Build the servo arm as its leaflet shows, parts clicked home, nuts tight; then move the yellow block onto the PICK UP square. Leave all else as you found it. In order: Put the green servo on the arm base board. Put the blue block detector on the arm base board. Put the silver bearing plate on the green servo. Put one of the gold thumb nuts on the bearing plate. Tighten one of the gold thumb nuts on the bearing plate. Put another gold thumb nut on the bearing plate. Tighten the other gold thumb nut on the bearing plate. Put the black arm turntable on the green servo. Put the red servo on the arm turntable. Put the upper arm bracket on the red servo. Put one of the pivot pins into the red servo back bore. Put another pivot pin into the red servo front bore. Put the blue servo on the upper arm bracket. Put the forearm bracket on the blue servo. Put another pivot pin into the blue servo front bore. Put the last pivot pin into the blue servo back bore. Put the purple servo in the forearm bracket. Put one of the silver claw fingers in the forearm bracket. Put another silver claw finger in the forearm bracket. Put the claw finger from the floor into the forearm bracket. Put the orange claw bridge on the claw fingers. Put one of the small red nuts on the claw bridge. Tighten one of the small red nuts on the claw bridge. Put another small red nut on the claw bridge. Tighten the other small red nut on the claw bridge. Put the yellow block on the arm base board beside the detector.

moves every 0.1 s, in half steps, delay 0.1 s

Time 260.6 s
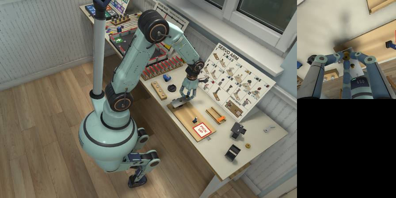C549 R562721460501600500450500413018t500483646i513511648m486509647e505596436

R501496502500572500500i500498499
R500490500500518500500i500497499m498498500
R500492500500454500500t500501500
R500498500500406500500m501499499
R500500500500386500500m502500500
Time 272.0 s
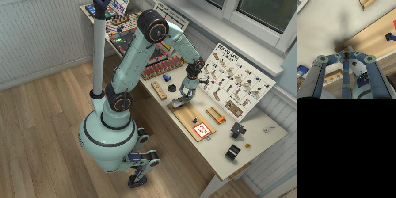C549 R562720460501600499455500411016t500485646i514508646m485507647e504596436

R500500500500382500500
R500500500502382499500
R500500500502382499500
R500500500500380500500
R500500500500382500500
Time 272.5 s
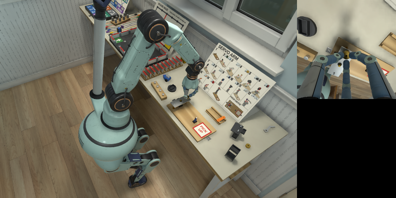C549 R562720460501600501551500414016t500484647i513508646m486508647e504596436

R502500499500382500500
R502500499500382500500
R500500500500382500500
R498500501500382500500
R500500500500382500500
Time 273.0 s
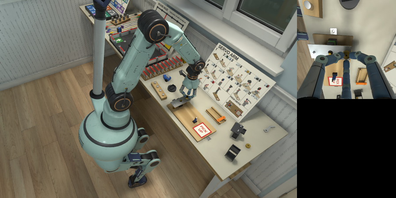C549 R562720460500600501598500519016t500484647i513508646m486508647e504596436

R500500500500382500500
R500500500500382500500
R500500500500384500500
R500502500500382500500
R500502500500382500500
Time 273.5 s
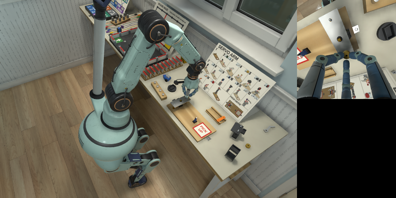C549 R562720460499600501536500593016t500484647i513508646m486508647e504596436

R501500502500380500500
R500500500500380500500
R500500500500390500500
R500500500500432500500
hold
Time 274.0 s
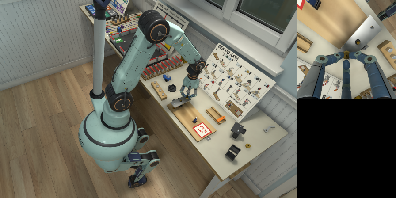C549 R562720460499600499429500570016t500484647i513508646m486508646e505597437

hold
hold
R500508500
R500514500499508498500
R500510500500550500500
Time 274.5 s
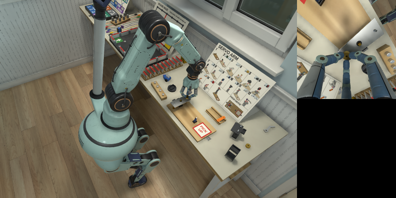C549 R562722460499600499427500568016t500484647i513508646m486508646e505597437

R500506500500594500500m500500501
R499506498498614501500
R499506498498620501500m499500501
R500506500500620500500i499501501
R500506500500620500500
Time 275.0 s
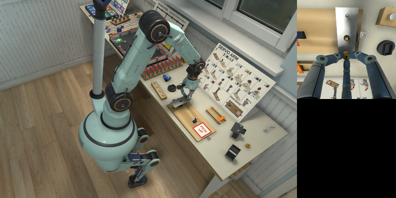C549 R562722460499600500508500600015t500484647i514507646m487508646e506597437

R499506498501620502500
R498506501501622502500m498500501
R498506501500620500500
R500506500500620500500
R500506500500620500500i500502501
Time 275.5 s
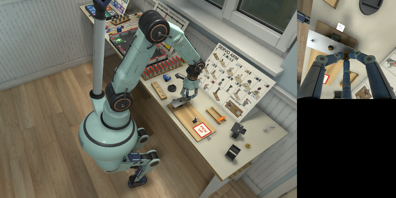C549 R562722460500600501593499536015t500484647i514507647m487508646e505597436

R500506500501618502500
R500506500501620502500t500501500
R500506500500620500500m498500502
R501506502500620500500i500502500
R501506502500622500500
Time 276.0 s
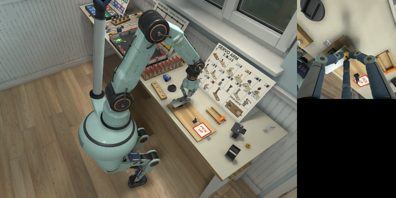C549 R562722460501600501573500432016t500484647i514508647m487508646e505597436

R500506500500620500500
R500506500500618500500
R501506502500620500500
R501506502500622500500t500501499i500499499
R502506499500620500500
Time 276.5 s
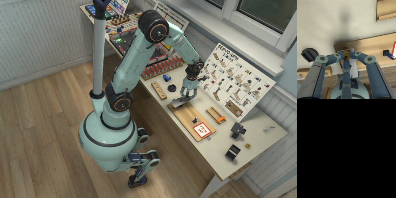C549 R562722460501600500471500404016t500484647i514509647m487508647e505597437

R502504499500612500500
R502498499500570500500i500499500m497500501
R502492501500518500500
R501494502500456500500
R498498501500408500500m501500499
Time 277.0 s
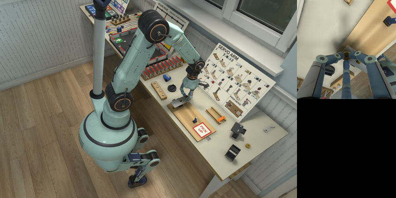C549 R562721461501600500423500436017t500485646i514508646m484508648e505596437

R499500498500386500500t500500501
R500500500500382500500m502500499
R500500500500382500500
R500500500502382499500
R502500499502380499500
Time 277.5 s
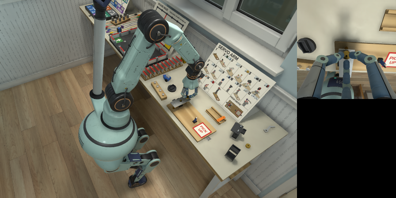C549 R562721460501600500519500402016t500485647i514508646m486508647e504596436

R502500499500382500500
R500500500500382500500
R500500500500380500500
R500500500500380500500
R500500500500382500500
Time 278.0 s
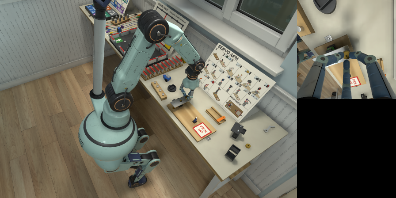C549 R562721460500600501597500475016t500485647i514508646m486508647e504596436

R500500500500384500500
R500500500500382500500
R500500500500380500500
R500500500500380500500
R500500500500382500500
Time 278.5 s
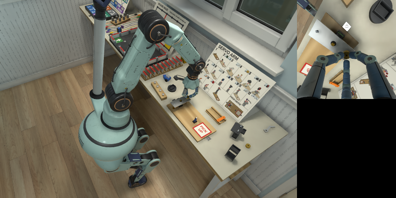C549 R562721460500600501565500576016t500485647i514508646m486508647e505596436

R500500500500382500500
R500500500500382500500
R500500500500380500500
R500500500500382500500
R500500500500392500500
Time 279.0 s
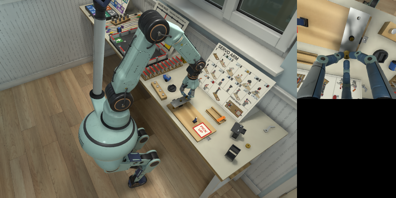C549 R562721460499600500460500591016t500485647i514508646m486508647e505597436

R500500500500432500500
hold
R500500500500496500500
hold
hold
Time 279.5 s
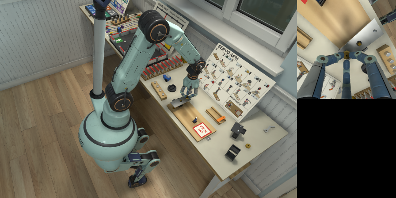C549 R562721460499600499426500567016t500485647i514508646m486508647e505597437

R500510500
R500518500500510500500
R500514500500550500500
R500510500500592500500
R500510500498612501500t500499500m499499501
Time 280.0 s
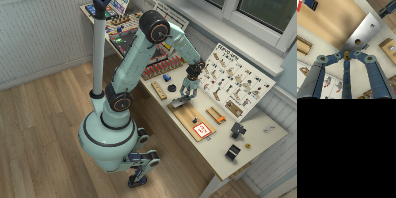C549 R562722460499600500438500578016t500485647i515507646m487509646e506597437

R498510501498616501500
R498510501500616500500t500500499i498502500
R499508498501616502500i498502501
R499508498501616502500i498503501m498500502
R498508501500618500500
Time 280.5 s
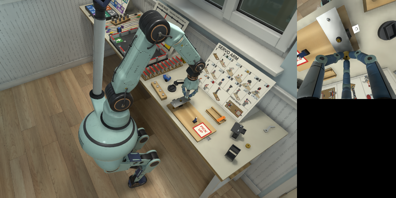C549 R562722460499600501548500588016t500484646i515507646m487508646e506597437

R498508501500618500500
R500508500501618502500i498502500
R500508500501616502500t500501500
R498508501501616502500m497499502
R498508501501618502500
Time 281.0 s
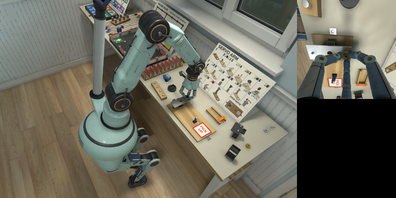C549 R562722460500600501600500498016t500484646i514508647m487508647e505597437

R501508502500618500500i497501499
R500506500498618501500t500502500m500498499
R500504500500618500500i495502499
R502502499500618500500m502498498
R501500498500608500500t500504499i494500499m503498498
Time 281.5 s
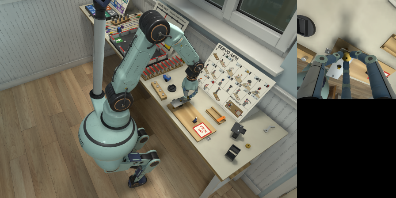C549 R562723461501600501543500410021t500483647i516509647m483509648e505597437

R499492498500568500500m504497498
R500484500500524500500t500505498i495498498m504496498
Rm504497498
R500496500i498498498m502499499
Rt500499500i502499500m500501500
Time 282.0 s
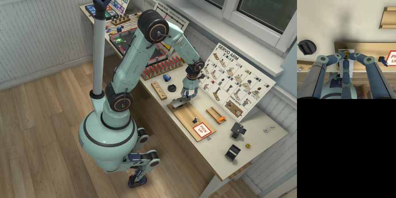C549 R562721460501600500503500400011t500487646i510509646m487506646e504596436

Rt500498501i503499501
R500500500500498500500t500492501i508503501m495504501
R500500500500484500500t500490501i510504501m492505501
R500500500500466500500i508504500
R500500500500444500500m495503500
R500500500500426500500
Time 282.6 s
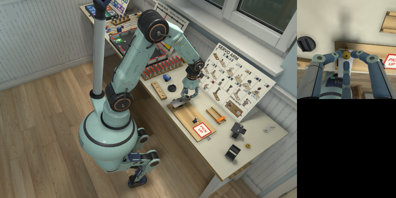C549 R562721460501600500516500401029t500477647i519511647m481511647e504596436

R500500500500412500500
R500500500500404500500
R502500499500408500500
R502500499500422500500
R500500500500442500500
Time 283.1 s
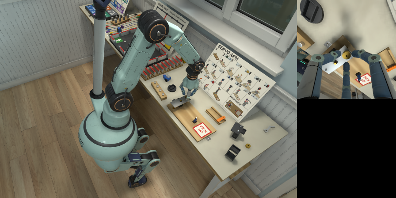C549 R562721460501600501577500436033t500476647i521512646m479512647e504596436

R498502501500460500500
R500512500500478500500
R500522500
R500516500
hold
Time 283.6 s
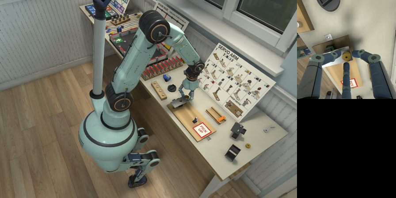C549 R562723460500600501596500472033t500476647i521512646m479512647e506597437

Rt500500499
hold
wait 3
Rt500511500i491495500m510495500
Rt500504499i494496498m507496498
Rt500512495i484491492m517491492
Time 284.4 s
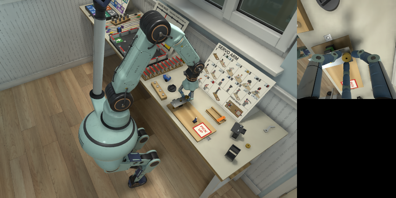C549 R562724460500600501596500472025t500480646i518510647m482510647e506597437

Rt500518490i476486484m524486484
R500500500500508500500i477487486m522487486
R500498500500522500500t500513495i483491491m516491491
R500498500500540500500m516490491
R500498500500558500500t500512494
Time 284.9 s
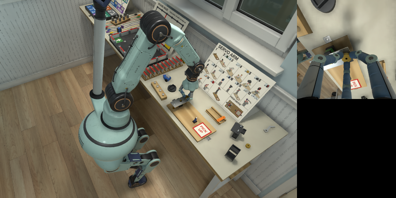C549 R562724460500600501593500465018t500483645i516508645m486509645e506598437

R501498502500574500500i481492490m515488491
R501500502500584500500
R501500502500590500500t500513493i480492489m514485489
R501498502500590500500t500516492i477492487m517483487
R501498502499586498500t500518491i474491485m518480485
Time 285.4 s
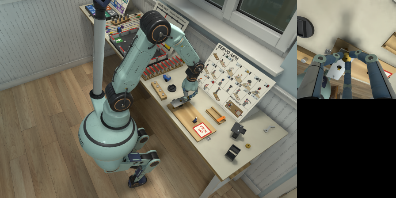C549 R562724460500600500541500409018t500483645i516506645m488512645e506597437

R500498500499576498500t500519490i473491484m519479484
R502498499500562500500i473492484m518477484
R502498501500546500500m516476484
R502498501500528500500i471494484
R502498499500512500500i471495484m515474484
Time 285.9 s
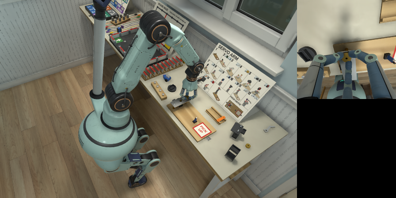C549 R561724460501600500488500401018t500483645i517505645m490513645e506597437

Rt500510495i485495493m509487493
Rt500501500i500499500m501500500
Rt500498500i502501500m498501500
Rt500496500i503503500m496502500
hold
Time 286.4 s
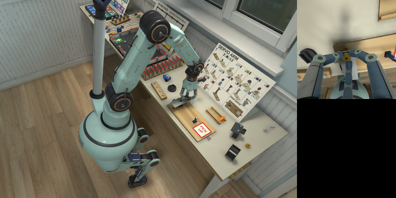C549 R561724460501600500483500402021t500481646i518504646m489515646e506597437

hold
Rt500500499
Rt500499500i501502500m496499500
Rt500498501i501503501m495498501
Ri501504501m494498501
Rt500498501
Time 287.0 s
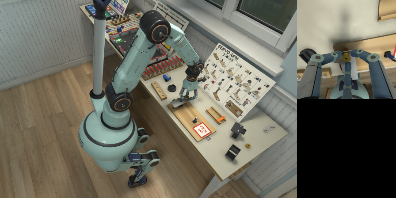C549 R562724460501600500482500402028t500478645i521508646m484514645e506597437

Ri500503501m497499501
Ri500502500
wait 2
Rt500511500i491495500m509494500
Rt500505498i493496497m506496497
Rt500503500i497498500m503498500
Ri499499500
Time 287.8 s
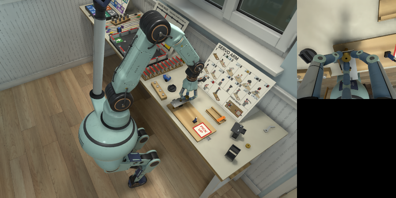C549 R562724460501600500482500402022t500481647i516509646m484510647e506597437

Rt500510497i490494496m510494496
Rt500518492i480488488m521488488
Rt500520490i477487485m524486485
R500500500t500516493i482490489m519489489
R500500500500510500500
R500500500500524500500
